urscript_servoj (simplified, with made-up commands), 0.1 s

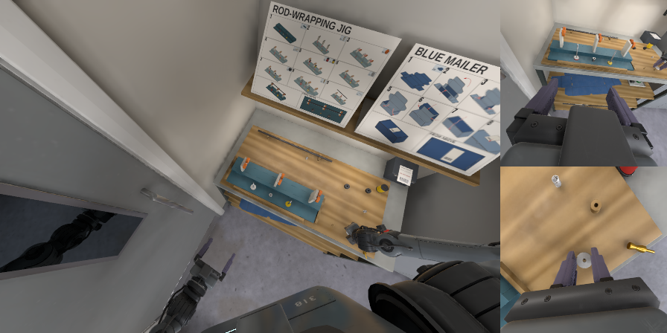R joints -37 70 -42 103 0 -44 -32, 82 -484 45, 8 -28 -96, -96 -28 0, 29. L joints -52 31 -15 120 -16 4 -2, 201 104 201, 60 -68 -42, -75 -66 0, 94. Torso joints 649. Base. Camera 213 -17 956, 34 -11 -93, -31 -95 0
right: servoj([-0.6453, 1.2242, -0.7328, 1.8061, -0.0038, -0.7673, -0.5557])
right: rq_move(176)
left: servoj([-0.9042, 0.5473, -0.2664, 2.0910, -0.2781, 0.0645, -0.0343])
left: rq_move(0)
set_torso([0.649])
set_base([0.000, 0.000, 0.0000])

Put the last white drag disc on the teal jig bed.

right: servoj([-0.6597, 1.3155, -0.7302, 1.9353, -0.0120, -0.8078, -0.5774])
right: rq_move(193)
set_base([0.000, 0.000, 0.0002])
